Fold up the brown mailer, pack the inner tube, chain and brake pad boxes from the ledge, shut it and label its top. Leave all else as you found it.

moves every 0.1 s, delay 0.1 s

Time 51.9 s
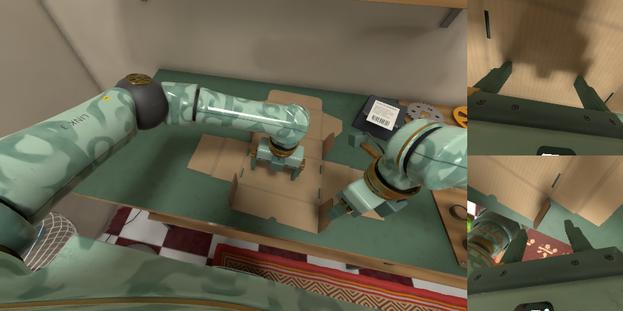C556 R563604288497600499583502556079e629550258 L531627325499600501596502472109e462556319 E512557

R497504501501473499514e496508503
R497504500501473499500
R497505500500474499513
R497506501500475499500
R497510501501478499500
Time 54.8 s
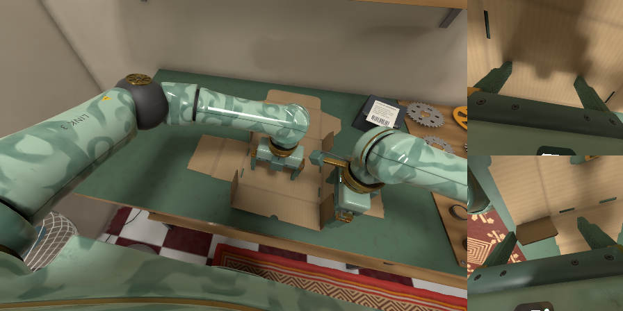C556 R562614297499600499529501596107e625559260 L531627326499600501596502472109e462556319 E512557

R500503499500500500491 L501501501500500500500
hold
hold
R500500499
hold
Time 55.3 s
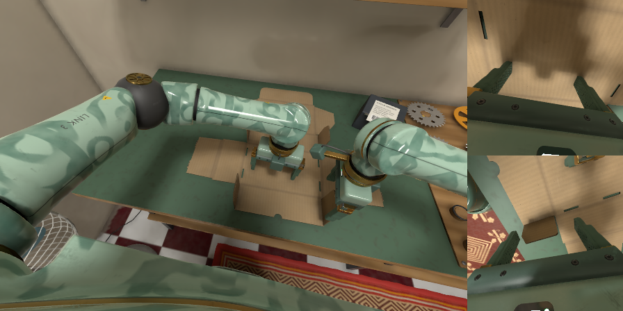C556 R563614298499600499529502596097e624559260 L531627326499600501596502472109e462556319 E512557

R501502499500500500509
R501506492501496500500 L502499499500495500500
R501511485502491500500 L504496499499490501500
R502520487501492499500 L506497499499492501500
R502527494 L506501499
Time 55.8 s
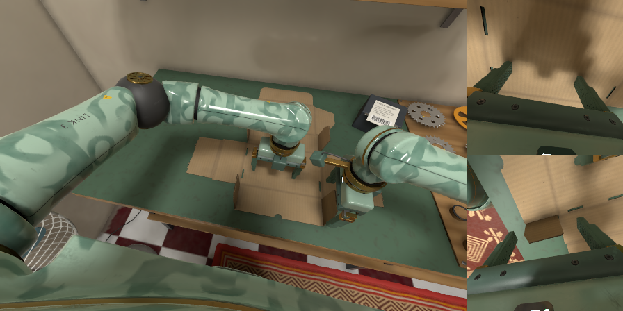C556 R563617294500600500521500598106e625562256 L532626326498600500598502481109e463555318 E512557

R501521499 L504505499
L502507500
R501502499 L501508499
L500509499
L500512499500500501500
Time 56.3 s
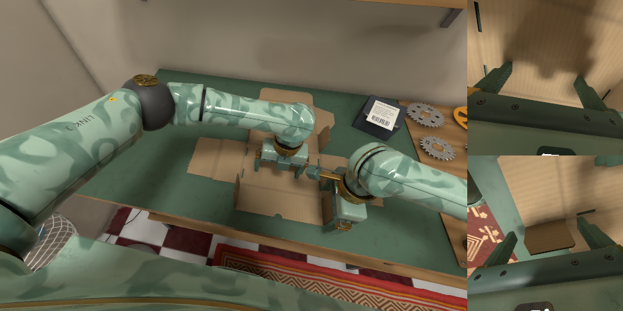C556 R564624293500600500519500598106e625565255 L534627326498600501598502482109e465556318 E512557

L500515499
L500516499
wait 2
R501501501
hold
R503502507500500501500
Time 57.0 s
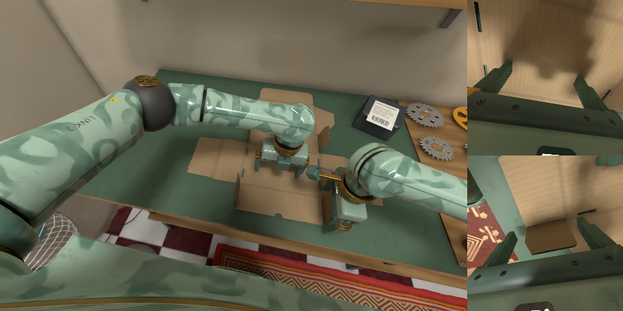C556 R564623293500600500519500598106e625565256 L534627326498600501598502482109e465556318 E512557

R505503513
R505497513
R504488511
R504484511
R504484512
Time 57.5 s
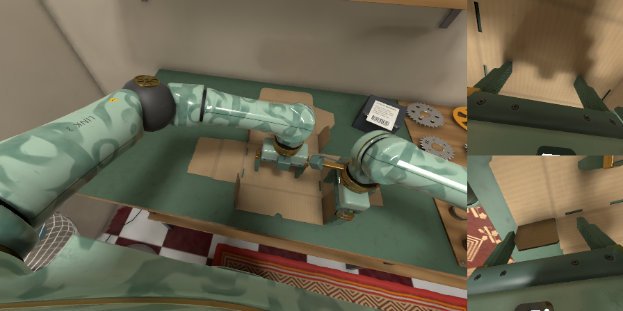C556 R565619299499600500519500598107e625562258 L534627326498600501598502482109e465556318 E512557

R503490510
hold
R503502505
hold
hold
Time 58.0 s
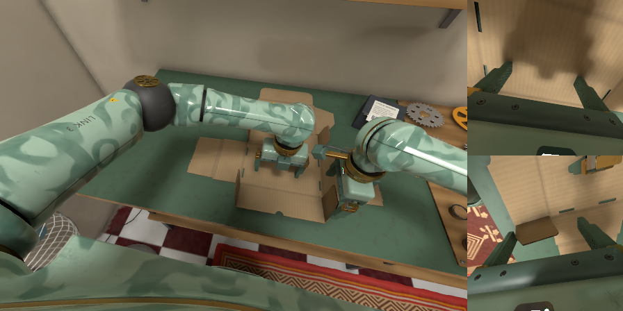C556 R565616301499600499519501598107e625560260 L534627326498600501598502482109e465556318 E512557

R503500508
R504497512
R505496514
R505497514
R504499511
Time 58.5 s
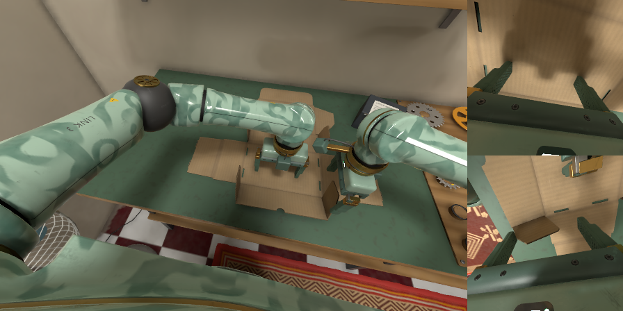C556 R566613304499600498519502598107e625559262 L534627327499600501598502482109e465556319 E512557

R503502507
hold
hold
R504500511502500499497
R505497518502500499489
R506497521
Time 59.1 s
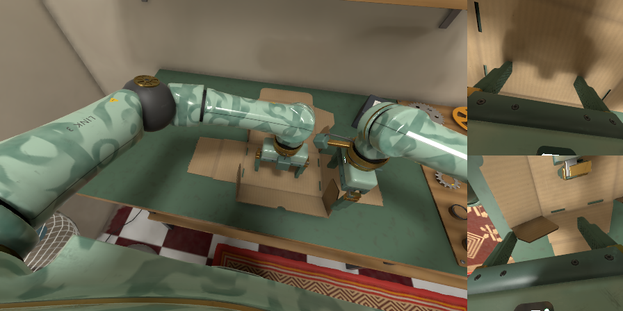C556 R566611307499600498519502598097e624557264 L534627327499600501598502482109e465556319 E512557

R506500520502500500492
R506502520
R505505519502500499492
R505508518
R505510517502500500496
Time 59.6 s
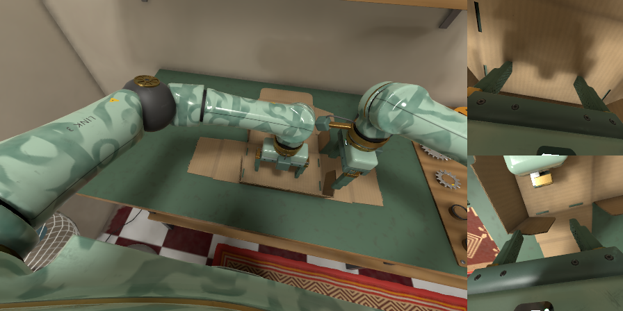C556 R568609316499600498519502598082e621557268 L534627326498600501598502482109e465556318 E512557

R504511515
R503511511
R502511505
L500512499
R501510499 L499492501
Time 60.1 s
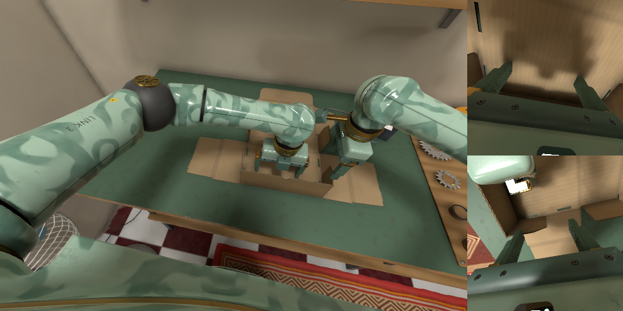C556 R569610321499600499518501598078e619558270 L534627326498600501598502482109e465556318 E512557

L498469502500500500500
L497452499500500498500
L495453492
L495464477
L493477464
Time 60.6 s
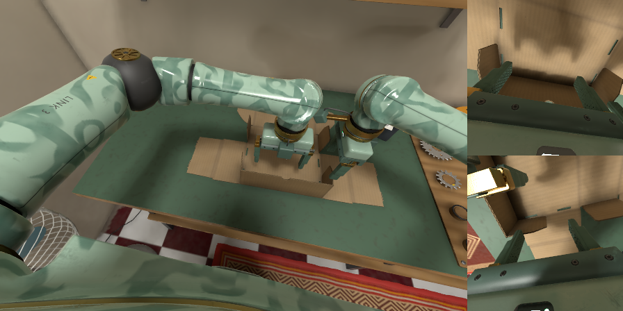C556 R568610321499600498519502598078e619557269 L532608323500600501598500482109e460542322 E512557

L493495466
L495509475
L499512487
L500510496
L500508500
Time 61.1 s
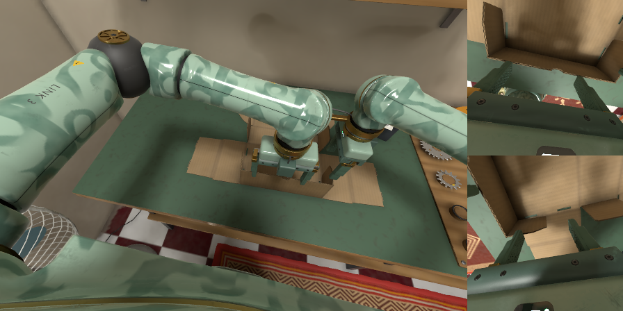C556 R568610321499600498519502598078e619557269 L529608311500600501598500482109e459541322 E512557

L500508501
L501510501
L501512502499500499500
hold
hold
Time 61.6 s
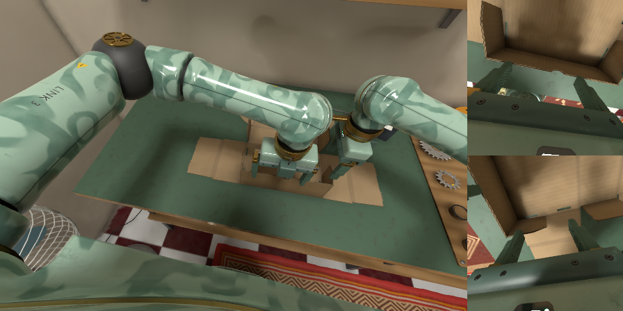C556 R569611321499600499519501598078e619558270 L530608311499600501598501482109e460542323 E512557

R503496507501501499503 L501513502
R505485519501500499515
R509486536 L501514502
R512496549501500500513 L501515502
R512503553
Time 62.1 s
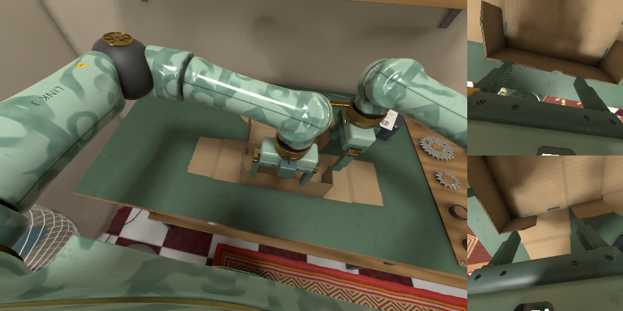C556 R571605332500600499519501598105e614554277 L530608311499600501598501482109e460542323 E512557

R512507549
R508520533
R504533517501500500500
R503540506
R502541501
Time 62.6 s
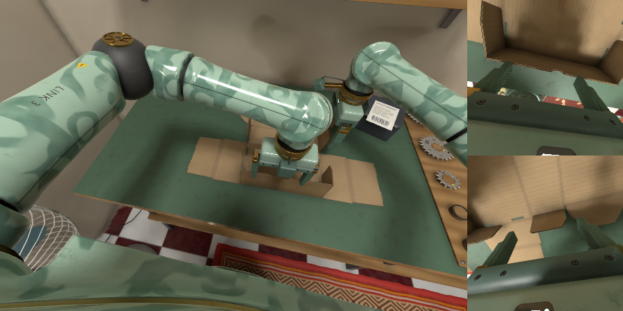C556 R575615350499600499519501598106e603560284 L530608311499600501598501482109e460542323 E512557

R500529495
R498512489
R499498488
R500489491
R499487490
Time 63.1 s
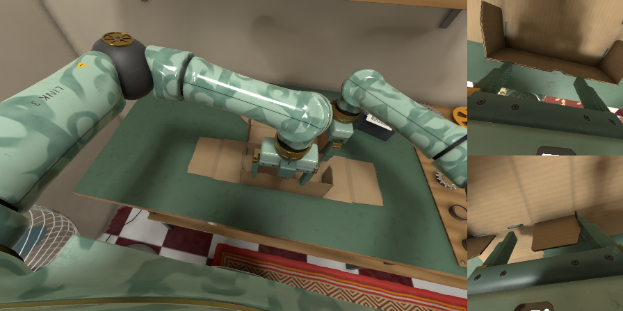C556 R574621346500600501519499598107e606562280 L530608311499600501598501482109e460541323 E512557

R498489488
R498491487
R498493487
R499497490
hold
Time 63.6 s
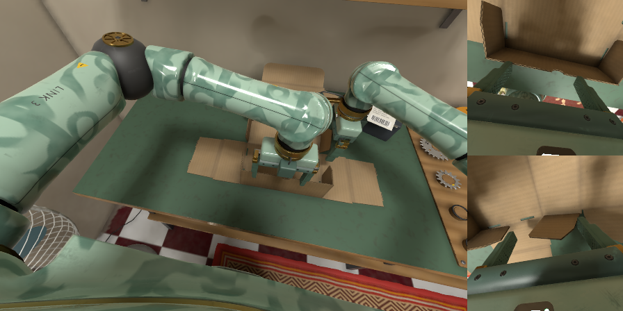C556 R573614340500600502519498598107e611560277 L530608311499600501598501482109e460541322 E512557

hold
R500505498
R500504497
R498499490
R496495483498499501500
